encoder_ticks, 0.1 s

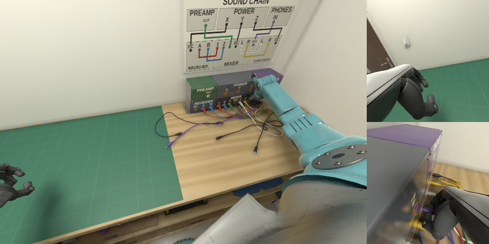R joints 32 55 3 56 27 -70 103, 480 -728 15, 55 5 -84, -40 -86 -32, 0, tips 15 40 104, 18 60 108, 7 45 62. L joints 31 54 -31 130 17 -69 78, 525 242 119, 38 -28 -88, -90 -32 -29, 12, tips 17 -28 107, 17 -66 108, 6 -44 74. Torso joints 272. Base. Head -33 45. Camera 150 -44 509, 59 -39 -71, -55 -84 0
2415,2675,2081,2690,2357,1247,3217,0,15,40,104,18,60,108,7,45,62,2399,2661,1696,3532,2241,1262,2933,12,17,-28,107,17,-66,108,6,-44,74,272,0,0,2048,1672,2560

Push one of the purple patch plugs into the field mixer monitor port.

2421,2674,2080,2682,2358,1252,3212,0,15,40,104,18,60,109,7,45,62,2400,2660,1695,3532,2240,1261,2933,12,17,-28,107,17,-66,108,6,-44,74,272,0,0,2048,1670,2560
